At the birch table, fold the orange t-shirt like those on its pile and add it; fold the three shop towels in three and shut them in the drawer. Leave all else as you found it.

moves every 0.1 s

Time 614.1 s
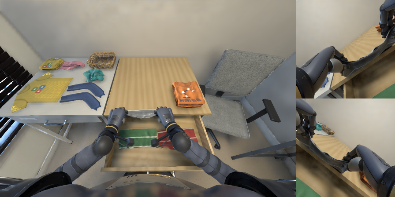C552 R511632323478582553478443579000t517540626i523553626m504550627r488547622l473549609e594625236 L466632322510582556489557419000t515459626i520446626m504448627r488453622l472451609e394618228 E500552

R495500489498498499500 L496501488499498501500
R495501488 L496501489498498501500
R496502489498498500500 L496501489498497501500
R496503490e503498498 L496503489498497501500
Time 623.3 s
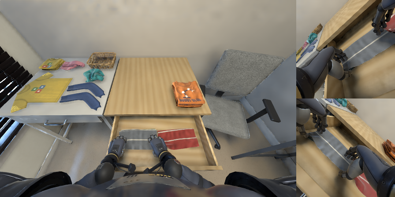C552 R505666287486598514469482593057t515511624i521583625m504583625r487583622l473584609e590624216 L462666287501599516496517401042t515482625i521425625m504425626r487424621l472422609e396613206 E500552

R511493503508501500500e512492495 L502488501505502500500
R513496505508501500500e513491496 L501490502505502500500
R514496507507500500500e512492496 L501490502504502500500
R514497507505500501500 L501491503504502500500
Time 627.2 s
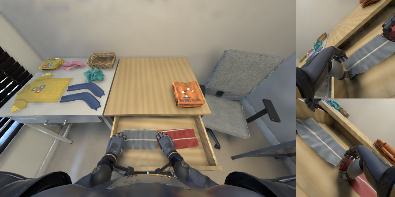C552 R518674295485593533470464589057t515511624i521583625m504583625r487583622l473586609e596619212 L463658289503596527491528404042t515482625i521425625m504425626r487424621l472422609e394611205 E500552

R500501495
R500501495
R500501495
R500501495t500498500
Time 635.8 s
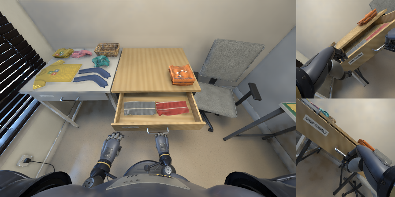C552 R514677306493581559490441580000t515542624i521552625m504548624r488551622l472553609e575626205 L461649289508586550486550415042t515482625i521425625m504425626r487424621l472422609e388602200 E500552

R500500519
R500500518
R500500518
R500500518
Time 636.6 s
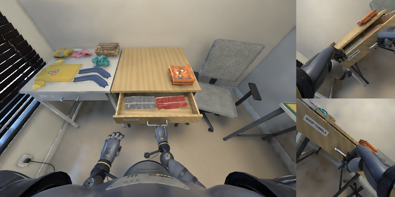C552 R513677319493581559490441580000t515542624i521552625m504548624r488551622l472553609e571630214 L461649289508586550486550415042t515482625i521425625m504425626r487424621l472422609e388602200 E500552

R500500509
R500500507
R500500504
hold
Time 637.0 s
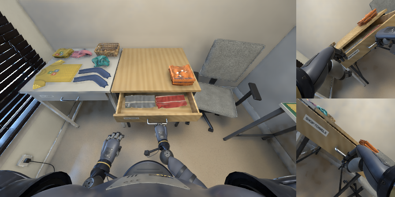C552 R513677321493581559490441580000t515542624i521552625m504548624r488551622l472553609e571630216 L461649289508586550486550415042t515482625i521425625m504425626r487424621l472422609e388602200 E500552

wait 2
R500500504
R500500507
R500500511
R499500515
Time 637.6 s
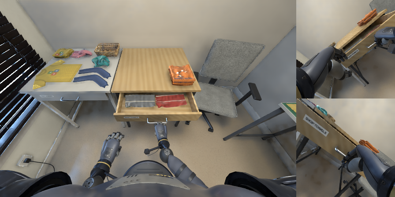C552 R513677324493581559490441580000t515542624i521552625m504547624r488551622l472553609e570631218 L461649289508586550486550415042t515482625i521425625m504425626r487424621l472422609e388602200 E500552

R499500518
R499500520e501503519
R500500521e506503524
R500500521e503503522
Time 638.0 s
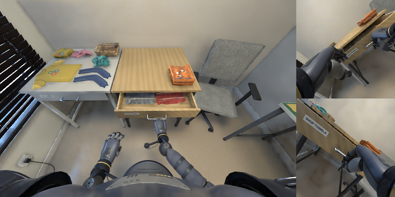C552 R513677332493581559490441580000t515542624i521552625m504547624r488551622l472553609e570632225 L461649289508586550486550415042t515482625i521425625m504425626r487424621l472422609e388602200 E500552

R500500521e498502518
R500500521e496502517
R500500521e497502518
R499500521e501500522
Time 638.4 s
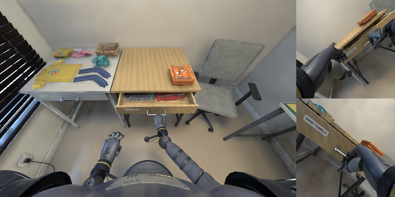C552 R513677341493581559490441580000t515542624i521552625m504547624r488551622l472553609e569633233 L461649289508586550486550415042t515482625i521425625m504425626r487424621l472422609e388602200 E500552

R499500521e505499525
R500500521e502499523
R500500520e498499519
R500500520
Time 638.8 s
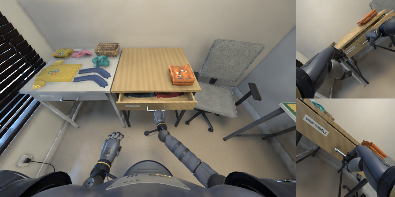C552 R513677350493581559490441580000t515542624i521552625m504547624r488551622l472553609e569633242 L461649289508586550486550415042t515482625i521425625m504425626r487424621l472422609e388602200 E500552

R500500521
R500500521
R500500521
R500500520
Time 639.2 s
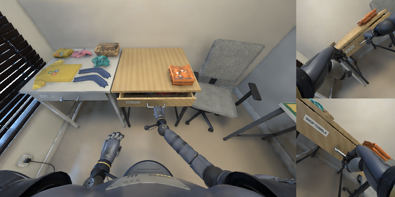C552 R513677358493581559490441580000t515542624i521552625m504547624r488551622l472553609e567632249 L461649289508586550486550415042t515482625i521425625m504425626r487424621l472422609e388602200 E500552

R499500519
R500500518
R500500516
R500500513
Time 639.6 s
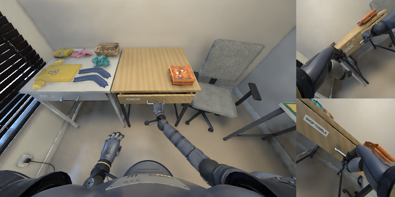C552 R513677366493581559490441580000t515542624i521552625m504547624r488551622l472553609e564631255 L461649289508586550486550415042t515482625i521425625m504425626r487424621l472422609e388602200 E500552

R499500511
R500500510
R500500509
R500500508
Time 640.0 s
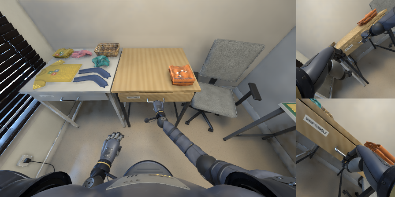C552 R513677370493581559490441580000t515542624i521552625m504547624r488551622l472553609e563631259 L461649289508586550486550415042t515482625i521425625m504425626r487424621l472422609e388602200 E500552

hold
R500500502
hold
hold
R500500502
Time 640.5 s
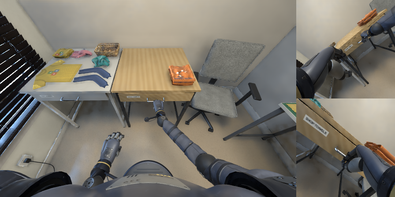C552 R513677371493581559490441580000t515542624i521552625m504547624r488551622l472553609e562630260 L461649289508586550486550415042t515482625i521425625m504425626r487424621l472422609e388602200 E500552

R500500503
R500500505
R499500505
R499500505
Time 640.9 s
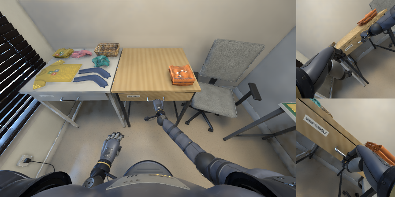C552 R513677373493581559490441580000t515542624i521552625m504547624r488551622l472553609e561630261 L461649289508586550486550415042t515482625i521425625m504425626r487424621l472422609e388602200 E500552

R500500505
R500500505
R500500505
R500500505
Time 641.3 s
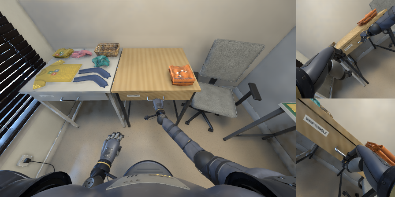C552 R513677375493581559490441580000t515542624i521552625m504547624r488551622l472553609e561630263 L461649289508586550486550415042t515482625i521425625m504425626r487424621l472422609e388602200 E500552

R500500505
R500500505
R500500506
R500501507
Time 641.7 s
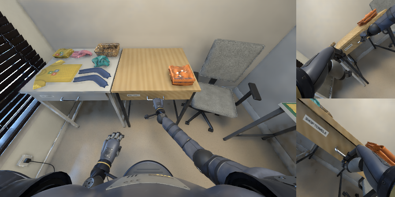C552 R513677377493581559490441580000t515541624i521552625m504545623r488549621l472553609e560629265 L461649289508586550486550415042t515482625i521425625m504425626r487424621l472422609e388602200 E500552

R500501501
hold
hold
hold
